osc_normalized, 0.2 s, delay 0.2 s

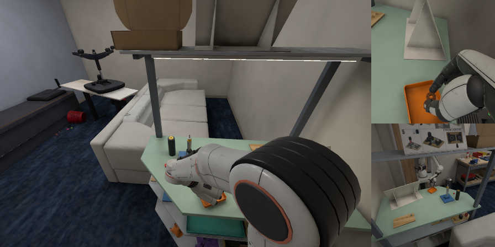R 452 64 83, 36 -8 -93, -23 -97 0, 4, tips 20 53 176, 21 92 178, 9 64 89, -14 61 79, -31 59 72. Base. Camera 28 163 762, 83 6 -56, 7 -100 0

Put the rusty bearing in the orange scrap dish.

[0.037, -0.014, -0.123, 0.000, 0.000, 0.000, 1.00, 0.000, 0.000, 0.000, 0.000, 0.000, 0.000, 0.000, 0.000, 0.000, 0.000, 0.000, 0.000, 0.000, 0.000, 0.000, 0.000, 0.000, 0.000]
